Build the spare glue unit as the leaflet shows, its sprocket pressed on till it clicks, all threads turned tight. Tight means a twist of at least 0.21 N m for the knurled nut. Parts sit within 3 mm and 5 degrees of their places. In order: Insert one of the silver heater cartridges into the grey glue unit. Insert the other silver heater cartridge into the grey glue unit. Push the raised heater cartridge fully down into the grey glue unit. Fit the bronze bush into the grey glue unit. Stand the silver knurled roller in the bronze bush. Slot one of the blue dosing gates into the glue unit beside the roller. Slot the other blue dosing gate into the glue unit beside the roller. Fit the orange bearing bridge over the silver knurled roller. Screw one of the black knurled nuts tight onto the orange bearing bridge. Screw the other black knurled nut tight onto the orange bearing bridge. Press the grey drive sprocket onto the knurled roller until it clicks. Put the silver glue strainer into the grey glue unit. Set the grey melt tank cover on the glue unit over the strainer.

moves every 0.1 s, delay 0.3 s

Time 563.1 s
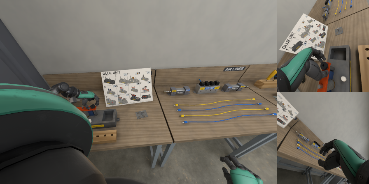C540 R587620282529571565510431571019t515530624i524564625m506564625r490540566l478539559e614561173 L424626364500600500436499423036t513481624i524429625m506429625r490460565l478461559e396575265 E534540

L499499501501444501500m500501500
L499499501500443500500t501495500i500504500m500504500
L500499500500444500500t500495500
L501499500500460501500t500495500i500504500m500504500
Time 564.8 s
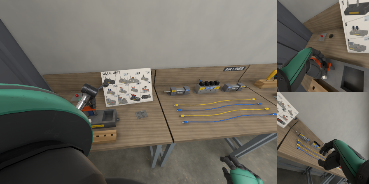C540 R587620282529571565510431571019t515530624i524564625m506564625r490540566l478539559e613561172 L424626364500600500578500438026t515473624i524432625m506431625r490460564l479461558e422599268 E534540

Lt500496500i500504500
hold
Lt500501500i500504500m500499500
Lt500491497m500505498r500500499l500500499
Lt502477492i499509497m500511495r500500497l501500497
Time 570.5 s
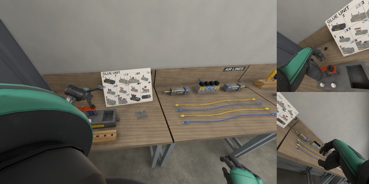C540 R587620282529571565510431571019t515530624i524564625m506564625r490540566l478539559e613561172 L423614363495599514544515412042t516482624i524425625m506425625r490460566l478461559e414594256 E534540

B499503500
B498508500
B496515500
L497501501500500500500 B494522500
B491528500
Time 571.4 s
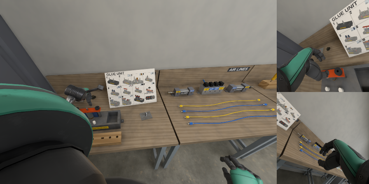C540 R587621282529571565510431571019t515530624i524564625m506564625r490540566l478539559e615561172 L423614363495599514544515412042t516482624i524425625m506425625r490460566l478461559e415594255 E534540

B488544500
B487544500
B487544500
B488542500
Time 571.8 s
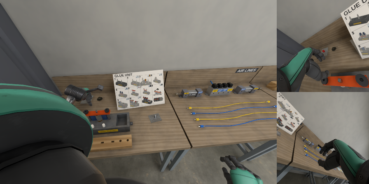C540 R587620282529571565510431571019t515530624i524564625m506564625r490540566l478539559e613561173 L423614363495599514544515412042t516482624i524425625m506425625r490460566l478461559e413594256 E534540

B489539500
B489535500
B491530500
B493524500
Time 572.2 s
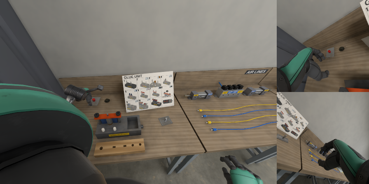C540 R587620282529571565510431571019t515530624i524564625m506564625r490540566l478539559e614561172 L423615363495599514544515412042t516482624i524425625m506425625r490460566l478461559e414594256 E534540

B495518500
B496512500
hold
hold
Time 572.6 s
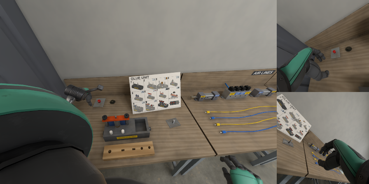C540 R587620282529571565510431571019t515530624i524564625m506564625r490540566l478539559e615561172 L423615363495599514544515412042t516482624i524425625m506425625r490460566l478461559e415594255 E534540

hold
hold
hold
hold
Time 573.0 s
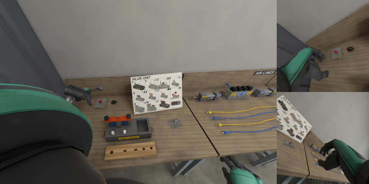C540 R587620282529571565510431571019t515530624i524564625m506564625r490540566l478539559e614561172 L423615363495599514544515412042t516482624i524425625m506425625r490460566l478461559e414594256 E534540

hold
hold
hold
L504505506500503501500
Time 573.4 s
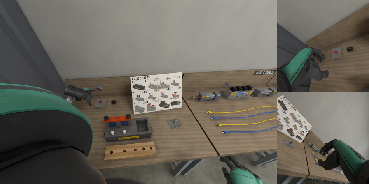C540 R587620282529571565510431571019t515530624i524564625m506564625r490540566l478539559e614561172 L423615363495599514544515412042t516482624i524425625m506425625r490460566l478461559e414594256 E534540

L506512514501506501500
L509518523502510502500
L512523529502513502500
L514526532501514502500
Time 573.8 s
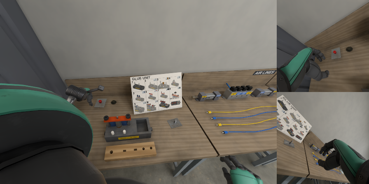C540 R587620283529571565510431571019t515530624i524564625m506564625r490540566l478539559e613561173 L424616365494599514542515410042t516482624i524425625m506425625r490460566l478461559e413594257 E534540

L515528535500515502500
L516529536499516502500
L516529536498516501500
L516528536497516500500
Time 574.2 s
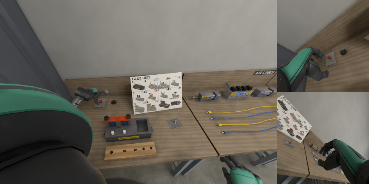C540 R587620282529571565510431571019t515530624i524564625m506564625r490540566l478539559e613561172 L430628380494598517521517404042t516482624i524425625m506425625r490460566l478461559e413593267 E534540

L515528536496516500500
L515527535494516500500
L514526534493515499500
L512523531494513499500
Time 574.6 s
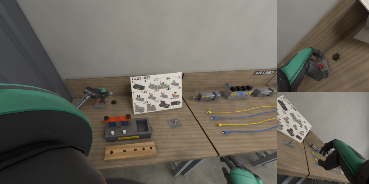C540 R587620282529571565510431571019t515530624i524564625m506564625r490540566l478539559e613561172 L436639393497599513500513401042t515482624i524425625m506425625r490460566l478461559e413591279 E534540

L510520527495511499500
L508514520496509499500
L506509514497506499500
L503505507498503500500
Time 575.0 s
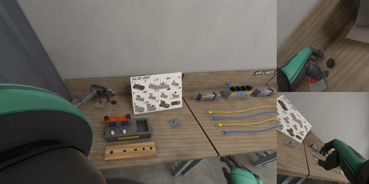C540 R587620282529571565510431571019t515530624i524564625m506564625r490540566l478539559e613561172 L441650407499600504479504402042t515482624i524425625m506425625r490460566l478461559e419586299 E534540

hold
hold
hold
L500499500
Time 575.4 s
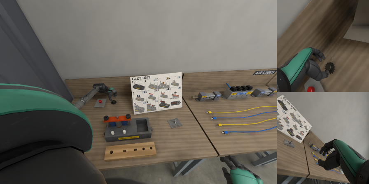C540 R587620282529571565510431571019t515530624i524564625m506564625r490540566l478539559e613561172 L443654412500600499472499404042t515482624i524425625m506425625r490460566l478461559e428583309 E534540

hold
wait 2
L499508499
L499517499501500499500
L499519500
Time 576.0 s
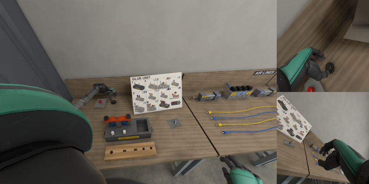C540 R587620282529571565510431571019t515530624i524564625m506564625r490540566l478539559e613561172 L443654412500600500472500404042t515482624i524425625m506425625r490460566l478461559e428583309 E534540

L499515501
L500509500
hold
hold
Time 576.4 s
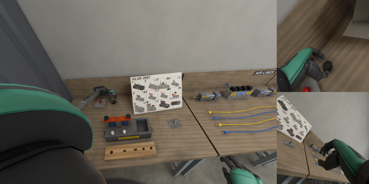C540 R587620282529571565510431571019t515530624i524564625m506564625r490540566l478539559e613561172 L442661412500600501472501404042t515482624i524425625m506425625r490460566l478461559e432584310 E534540

Lt500498500i500502500m501502500
Lt500495500i500505500m501504500
hold
Lt499496500i500505500m500504500
Lt499496500i500505500m500504500
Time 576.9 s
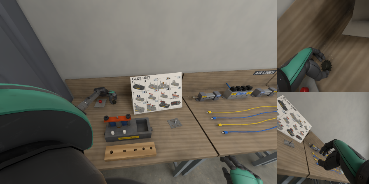C540 R587620282529571565510431571019t515530624i524564625m506564625r490540566l478539559e613561172 L442662412500600501472501404041t516481624i524425625m506425625r490460566l478461559e432584311 E534540

Lm500504500
Lt500496500i500505500m500504500
Lt500496500i500505500m500504500
Lt500499500i500505500m500504500
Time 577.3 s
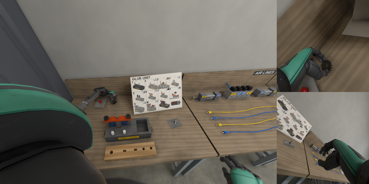C540 R587620282529571565510431571019t515530624i524564625m506564625r490540566l478539559e613561172 L442662412500600501472501404030t515476624i524432625m507430625r490460566l478461559e432584310 E534540

Lt500502500i500505500m500504500
Lt500502500i500500499m500504500
Li500499500m500504500
Lm500504500
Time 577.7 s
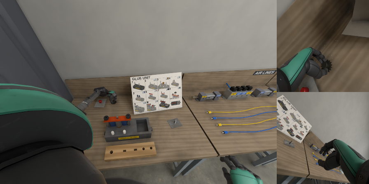C540 R587620282529571565510431571019t515530624i524564625m506564625r490540566l478539559e613561172 L442662412500600501472501404022t515473624i524437626m507436625r490460566l478461559e432584311 E534540

Lt501497500i500501500m500501500
Lt501491498i499504499m499502499r500500499l500500499
Lr500500497l501500497
Li499504499m500504498
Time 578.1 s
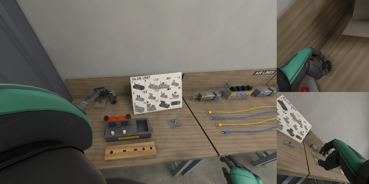C540 R587620282529571565510431571019t515530624i524564625m506564625r490540566l478539559e613561172 L442662412500600501472501404023t515475624i524437625m507439625r490460566l478461559e432584311 E534540

Lt500492498m500505498r500500497
Lt500490498i500505499r500500497l500500498
Lt500489498m500505498l500500498
Lr500500497l500499498
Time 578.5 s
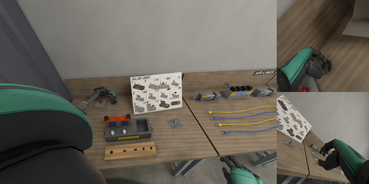C540 R587620282529571565510431571019t515530624i524564625m506564625r490540566l478539559e613561172 L442662412500600501472501404019t515473624i523438625m506439625r490460563l479461556e432584310 E534540

L500498500i499505498r500500497l501499498
L500490500l500499498
L501480497500501500500
L504472487500505500500r500499498l500499498
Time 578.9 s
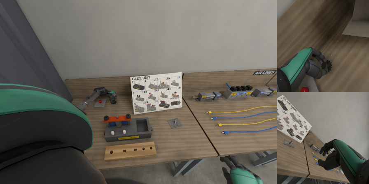C540 R587620282529571565510431571019t515530624i524564625m506564625r490540566l478539559e613561172 L442662412500600501472501404019t515473624i524439625m506439625r490460560l479460554e432584311 E534540

L508470476500509500500t501488497m499506498
L512471466499513500500t501487497i499506499
L516472459499516500500t501485496i499507498m499507497r499498499
L517473456499517500500
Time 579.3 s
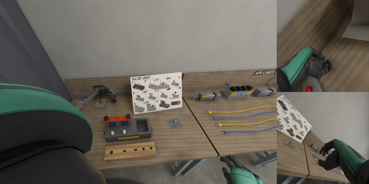C540 R587621282529571565510431571019t515530624i524564625m506564625r490540566l478539559e613561172 L443655409500600501469501405019t515473624i524439625m507439625r490460558l479459552e425584306 E534540

L517474455499517500500m500508497
L516474455498517500500r500499499
L516474456498517500500
L516474457499517499500
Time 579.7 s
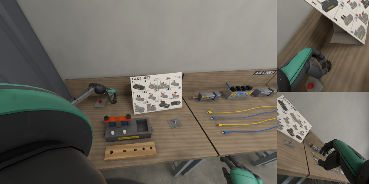C540 R587620282529571565510431571019t515530624i524564625m506564625r490540566l478539559e614561172 L450642394500600501450501414018t515472624i524439625m506439625r490458556l479458551e411581295 E534540

L516474456499517499500
L516474456498517500500
L516474456498517500500
L516474457498517500500
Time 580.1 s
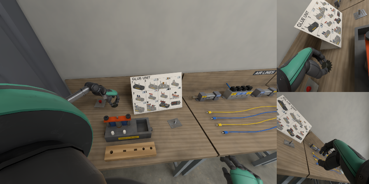C540 R587620282529571565510431571019t515530624i524564625m506564625r490540566l478539559e613561172 L457631375500600500430500429018t515472624i524439625m506439625r490457556l479458551e401576284 E534540

L515475459499516500500
L512481466499513500500
L509489474499510500500
L505498485499506500500
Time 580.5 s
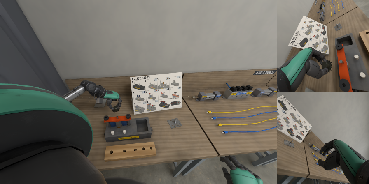C540 R587620282529571565510431571019t515530624i524564625m506564625r490540566l478539559e613561172 L465619354499600499413499451018t515472624i524439625m506439625r490457556l479458551e396573275 E534540

L503505492499503499500
L502509497499502499500
L500511499
L500507500
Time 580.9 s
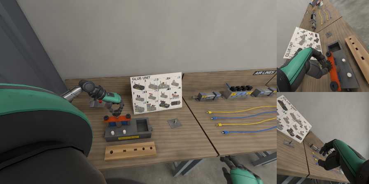C540 R587620282529571565510431571019t515530624i524564625m506564625r490540566l478539559e613561173 L469615344499600499407498462018t515472624i524439625m506439625r490457556l479458551e396573272 E534540

hold
L500499500
hold
hold
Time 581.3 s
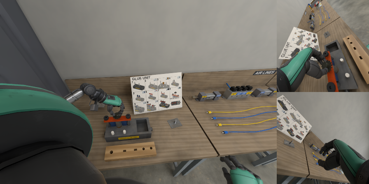C540 R587620282529571565510431571019t515530624i524564625m506564625r490540566l478539559e613561172 L469619343499600498407499464018t515472624i524439625m506439625r490457556l479458551e396574271 E534540

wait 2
L499500500
L498501501
L498502502
L499502501
L500502500
L500502500
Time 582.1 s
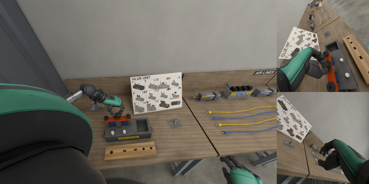C540 R587620282529571565510431571019t515530624i524564625m506564625r490540566l478539559e613561172 L469619343499600498407499464018t515472624i524439625m506439625r490457556l479458551e396574271 E534540

L500502500t500485496i498507498m500507497
L500502500
L500503499
L500504499
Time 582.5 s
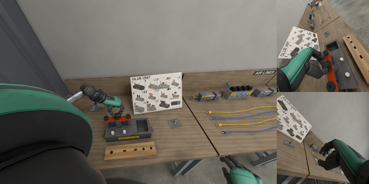C540 R587620282529571565510431571019t515530624i524564625m506564625r490540566l478539559e613561172 L469621344499600498407499464018t515472624i524439625m506439625r490457556l479458551e396574271 E534540

L500505500
L500505501
L500504500
L500501500e498497500
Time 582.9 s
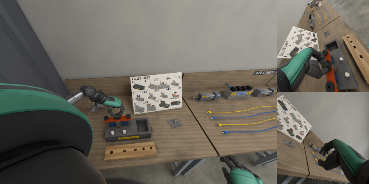C540 R587620282529571565510431571019t515530624i524564625m506564625r490540566l478539559e613561172 L469622344499600498407499464018t514472624i524439625m506439625r490457556l479458551e396575271 E534540

hold
hold
hold
L500502500t501477492i498512496m500511495r500500501
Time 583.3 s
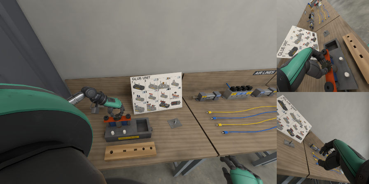C540 R587620282529571565510431571019t515530624i524564625m506564625r490540566l478539559e613561172 L469624344499600498407499464018t514472624i524439625m506439625r490457556l479458551e396574271 E534540

L500504500t502471489i498515494m499514493
L500505500t502470488r500499500
L499506500t503469488i497516494m499515494
L499507500
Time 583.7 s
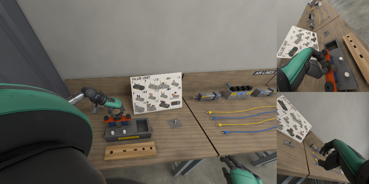C540 R587621282529571565510431571019t515530624i524564625m506564625r490540566l478539559e613561172 L469624344499600498407499464018t514472624i523439625m506440625r490457556l479458551e396574271 E534540

L499509501
hold
hold
hold
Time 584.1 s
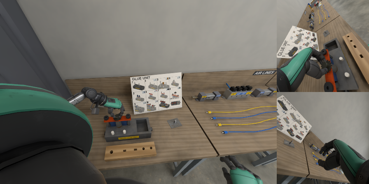C540 R587621283529571565510431571019t515530624i524564625m506564625r490540566l478539559e613561173 L469625344500600499407499464017t513472624i524440625m507440625r490457556l479458551e396574272 E534540

L498506500
L498503500
L499501500
L499500500t503475492i498511496m499511495
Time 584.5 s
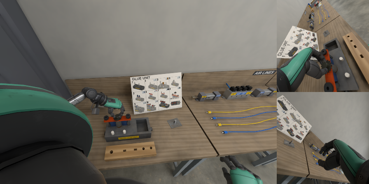C540 R587621283529571565510431571019t515530624i524564625m506564625r490540566l478539559e613561173 L469625344500600499407500464017t513472624i524440625m507440625r490457556l479458551e396575272 E534540

L499500500t501491498i499504499m500504498
L500500500t500501500i500499500m500499500
Lt500501500i500499500
Lt500501500i500498500m500498500
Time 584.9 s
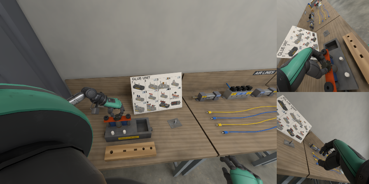C540 R587621282529571565510431571019t515530624i524564625m506564625r490540566l478539559e613561172 L469624344500600498407499464017t513472624i524440625m507440625r490457556l479458551e396574271 E534540

Lt500502500i500498500m500498500
Lt500505500i500494500m500492500r500501501l500501501
Lt501508499i500489499m500489500r500500503l501502503
Lt501504500i500490500r500501504l500502505
